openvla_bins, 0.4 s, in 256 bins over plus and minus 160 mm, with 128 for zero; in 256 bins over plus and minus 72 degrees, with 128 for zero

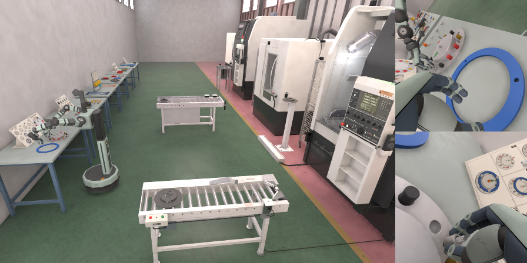R -2136 70 3246, -1 91 41, -67 29 -68, 9, tips 12 27 104, 20 49 105, 5 48 105, -9 36 47. L -1962 162 2850, 0 91 42, 12 41 -90, 41, tips 13 -12 104, 20 -66 105, 5 -67 105, -8 -34 56. Base. Camera 2307, 1 -91 -41

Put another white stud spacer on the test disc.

128 132 130 128 128 128 0 127 129 128 128 128 128 128 128 128 128 128 128 128 128 128 128 128 128 132 128 128 128 128 128 128 128 128 128 128 128 128 128 128 128
